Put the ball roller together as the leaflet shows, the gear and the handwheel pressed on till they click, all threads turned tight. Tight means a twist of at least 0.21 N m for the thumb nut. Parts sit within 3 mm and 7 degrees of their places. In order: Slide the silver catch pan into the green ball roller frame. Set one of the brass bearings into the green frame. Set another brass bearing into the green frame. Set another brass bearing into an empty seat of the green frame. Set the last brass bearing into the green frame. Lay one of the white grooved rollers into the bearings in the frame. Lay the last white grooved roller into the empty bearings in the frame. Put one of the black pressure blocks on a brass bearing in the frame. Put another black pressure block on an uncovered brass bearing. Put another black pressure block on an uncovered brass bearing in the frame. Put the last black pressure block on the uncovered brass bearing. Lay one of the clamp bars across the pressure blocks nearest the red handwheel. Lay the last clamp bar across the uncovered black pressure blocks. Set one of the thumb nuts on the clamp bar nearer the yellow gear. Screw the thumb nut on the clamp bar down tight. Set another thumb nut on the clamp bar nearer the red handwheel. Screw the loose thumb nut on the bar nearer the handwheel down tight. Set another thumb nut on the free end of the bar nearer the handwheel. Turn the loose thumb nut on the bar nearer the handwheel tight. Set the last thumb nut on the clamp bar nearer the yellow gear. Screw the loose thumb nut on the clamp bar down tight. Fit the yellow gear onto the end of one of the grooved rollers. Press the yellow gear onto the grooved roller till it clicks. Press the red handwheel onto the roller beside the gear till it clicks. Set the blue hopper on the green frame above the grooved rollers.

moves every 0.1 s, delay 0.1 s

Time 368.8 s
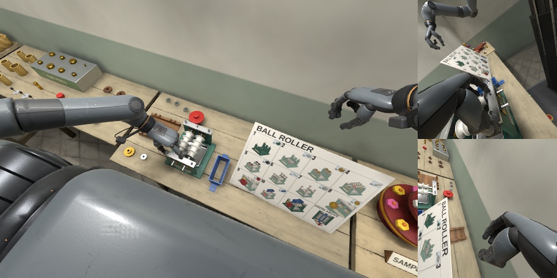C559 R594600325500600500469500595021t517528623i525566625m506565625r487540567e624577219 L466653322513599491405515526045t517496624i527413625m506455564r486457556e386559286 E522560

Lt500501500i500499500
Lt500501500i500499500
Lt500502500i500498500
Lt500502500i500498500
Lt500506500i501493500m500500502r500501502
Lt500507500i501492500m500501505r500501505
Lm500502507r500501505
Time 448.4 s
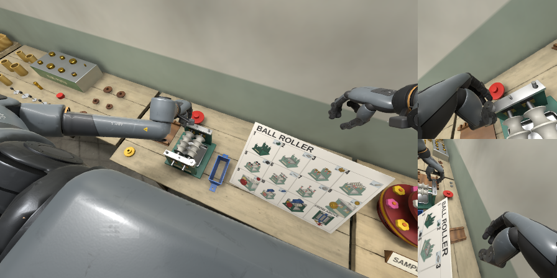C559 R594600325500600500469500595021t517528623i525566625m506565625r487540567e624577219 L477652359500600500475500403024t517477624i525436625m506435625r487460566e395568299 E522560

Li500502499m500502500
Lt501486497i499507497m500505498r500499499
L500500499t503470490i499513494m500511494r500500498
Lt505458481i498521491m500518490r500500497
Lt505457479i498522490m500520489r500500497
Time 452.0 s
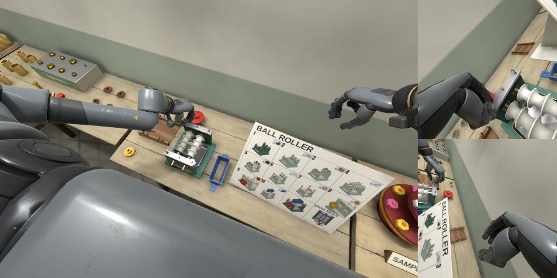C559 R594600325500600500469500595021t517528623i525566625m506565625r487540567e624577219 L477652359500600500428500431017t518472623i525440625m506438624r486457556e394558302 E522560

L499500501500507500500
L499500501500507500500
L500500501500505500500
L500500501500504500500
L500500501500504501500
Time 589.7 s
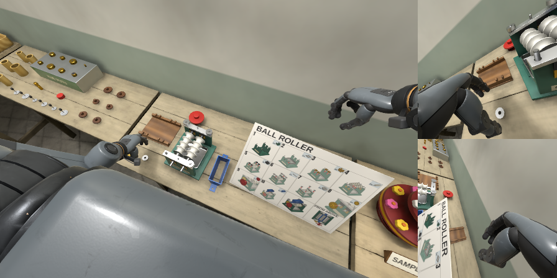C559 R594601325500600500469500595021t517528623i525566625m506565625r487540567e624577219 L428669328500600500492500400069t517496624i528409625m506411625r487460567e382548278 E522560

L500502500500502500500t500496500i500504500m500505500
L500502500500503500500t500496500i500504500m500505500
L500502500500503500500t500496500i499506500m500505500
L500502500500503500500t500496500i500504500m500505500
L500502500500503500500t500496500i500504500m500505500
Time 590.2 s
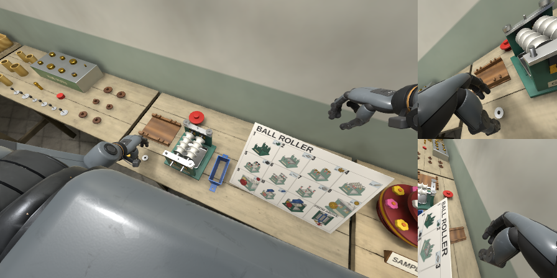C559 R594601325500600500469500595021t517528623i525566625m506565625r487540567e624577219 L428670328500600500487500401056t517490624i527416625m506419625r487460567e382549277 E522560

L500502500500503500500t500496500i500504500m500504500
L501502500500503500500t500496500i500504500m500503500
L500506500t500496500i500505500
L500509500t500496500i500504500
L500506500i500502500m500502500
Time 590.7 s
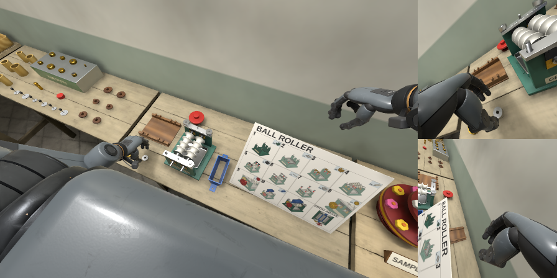C559 R594601325500600500469500595021t517528623i525566625m506565625r487540567e624577219 L428673328500600500483500401046t517485624i526422625m506423625r487460567e382552276 E522560

Lt500499500i500502500m500501500
L500500500t500499500
hold
hold
L499508501500502500500
L498516501500504500500i500501500m500501500
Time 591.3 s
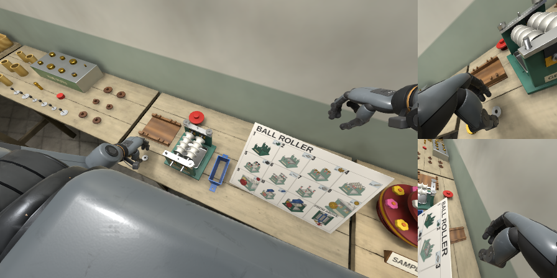C559 R594601325500600500469500595021t517528623i525566625m506565625r487540567e624577219 L428676329500600500481500402042t517483624i526424625m506424625r487460567e382554275 E522560

L499520500t500498500e501520496
L500519500t500497500i500503500m500503500e502520497
L501515500m500502499e502516497
L501509500t500493499i500505499m500504499r500500498
L500504500t500498500i500502500m500501500r500501500
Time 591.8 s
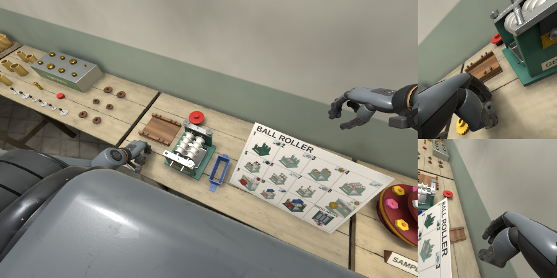C559 R594600325500600500469500595021t517528623i525566625m506565625r487540567e624577219 L428684329500600500480500402033t517478623i526428625m506428624r487460566e382563273 E522560

Li500500499r500500501
Li500498500r500500501
Lt500498500i500503500m500502500
Lt500495500m500505500
Li500504500
Lt500495500i500505500m500505500
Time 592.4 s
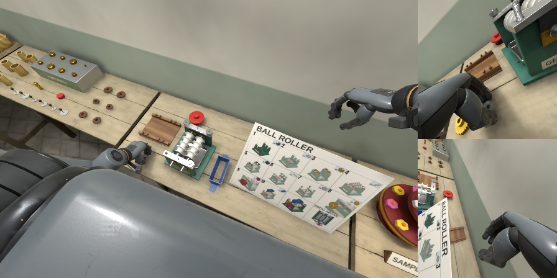C559 R594601325500600500469500595021t517528623i525566625m506565625r487540567e624577219 L428684329500600500480500402029t517476624i526431625m506431625r487460567e383564273 E522560

Lt500496500i500505500m500505500
Lt499496500m500505500
Lt500499500i500501500m500501500
Lt500494498i500502499m500501499r500500499
Lt501489497i500504499m500504498r500500497
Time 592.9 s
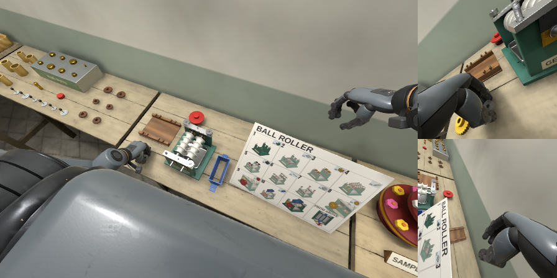C559 R594601325500600500469500595021t517528623i525566625m506565625r487540567e624577219 L428684329500600500480500402022t517473624i525434625m506434625r487460567e383563273 E522560

Lt501486496i500506498m500506497
Lt501488497r500500497
Lt501488497m500507498r500500497
Lr500500497
Lr500500497
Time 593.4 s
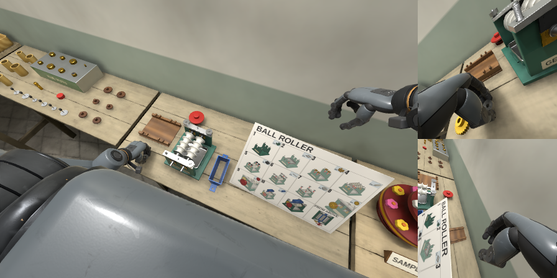C559 R594600325500600500469500595021t517528623i525566625m506565625r487540567e624577219 L428684329500600500480500402020t517471623i525435624m506435624r487460562e383564273 E522560

Lr500500497
L500498500
L500488500r500499498
L500476499
L505463498500501500500
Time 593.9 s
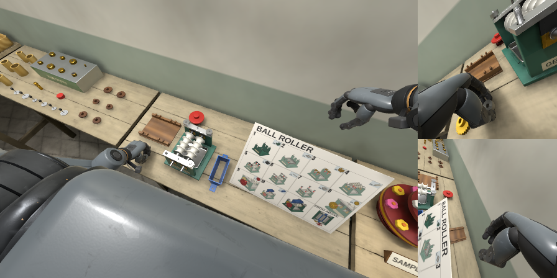C559 R594600325500600500469500595021t517528623i525566625m506565625r487540567e624577219 L428678329500600500480500402020t517471623i525435624m506435625r487459558e382558274 E522560

L511455497500502500500t502487497r500499498
L519453495500503500500
L528456493500503500500
L535462491500502500500
L540467490500502500500
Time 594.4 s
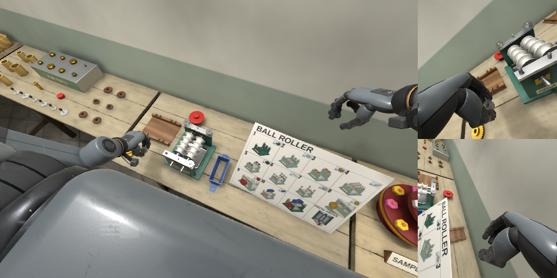C559 R594601325500600500469500595021t517528623i525566625m506565625r487540567e624577219 L440655326500600500475500403020t517471624i525435624m506435625r487458556e386534283 E522560

L540472490500502500500
L537477490500502500500
L528484492500502500500
L519491495
L511500498
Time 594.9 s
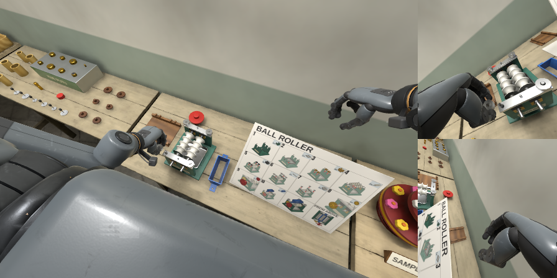C559 R594600325500600500469500595021t517528623i525566625m506565625r487540567e624577219 L457644322500600500472500404020t518471624i525435624m506435625r487458556e386535284 E522560

L506507499
L503506500
L501503500
hold
hold
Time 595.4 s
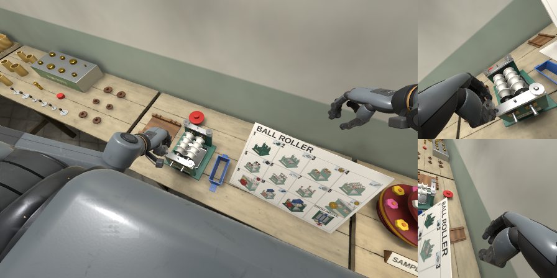C559 R594600325500600500469500595021t517528623i525566625m506565625r487540567e624577219 L459646322500600500472500404020t518471624i525435624m506435625r487458556e384542282 E522560

hold
L499501499500500501500
L500503498500500502500
L501504498500500502500
hold
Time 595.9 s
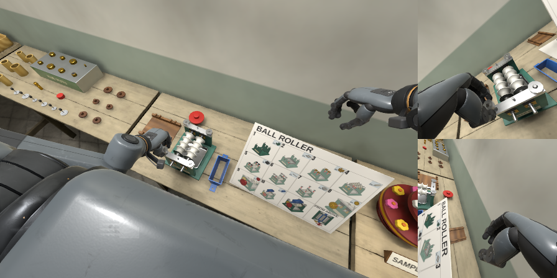C559 R594600325500600500469500595021t517528623i525566625m506565625r487540567e624577219 L459647321498600500472500404020t518471624i525435624m506435625r487458556e383545281 E522560

L500503500
L500504500
L500505500
L500506500
L500506500
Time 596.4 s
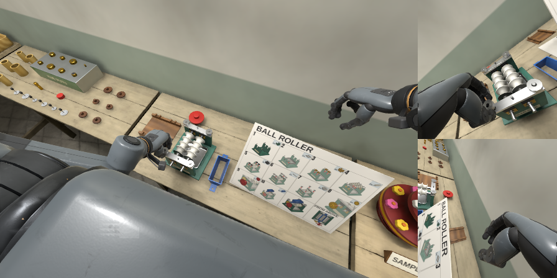C559 R594601325500600500469500595021t517528623i525566625m506565625r487540567e624577219 L459650321498600500472500404020t518471624i525435624m506435625r487458556e383548279 E522560

L500505500
L500505500
L500505500
L500503499t500488497m500507497r500499500
L500499500
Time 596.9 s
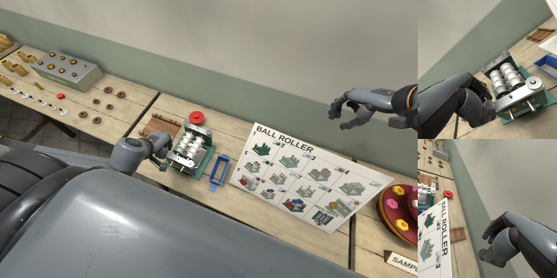C559 R594600325500600500469500595021t517528623i525566625m506565625r487540567e624577219 L459651322498600501472500404020t517471624i525435624m506435625r486457556e382551279 E522560

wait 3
L500500499
hold
Lt500493498i500503499m500504498
Lt500499500i500501500m500501500
Lt500501500i500499500m500499500
Lt500502500i500498500m500499500
Lt500502500i500498500m500498500
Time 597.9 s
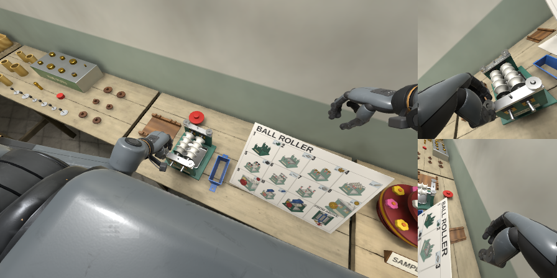C559 R594601325500600500469500595021t517528623i525566625m506565625r487540567e624577219 L459651321498600500472500404024t517473624i525433624m506433625r486457556e383551279 E522560

Lt500503500i500497500m500498500
Lt500503500i500497500m500496500
Li500499500
Lt500503500m500498500r500501502
Lt500502500r500502506
L494500499t500501500i500499500r500503507
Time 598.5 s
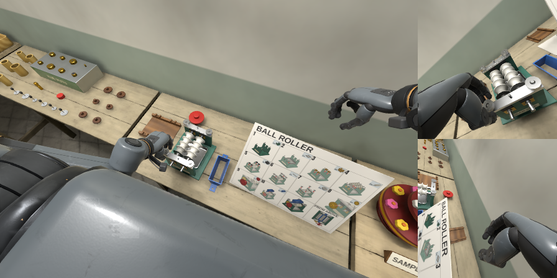C559 R594601325500600500469500595021t517528623i525566625m506565625r487540567e624577219 L459651321498600500472500404030t517477624i526430624m506429625r487458557e382551279 E522560

L482500497500500498500r500502506
L483500495500500497500r500500504
L500500496
L514500496i499507500
L520500493i499508500r500500501
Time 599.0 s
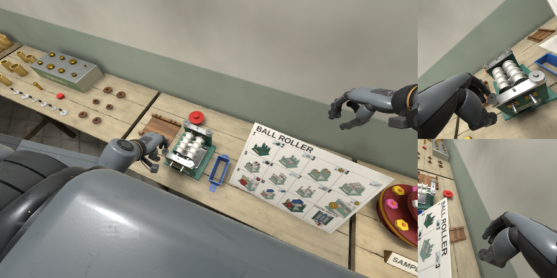C560 R594601325500600500469500595021t517528623i525566625m506565625r487540567e624577218 L456651320500600500472500404034t517477624i526424625m506429625r487459565e382547278 E522560

L519500489i499508499
L517500484m500503499
L512500493i500499500
L504500517499500500500m500510498
L495500530i500497500m500508498
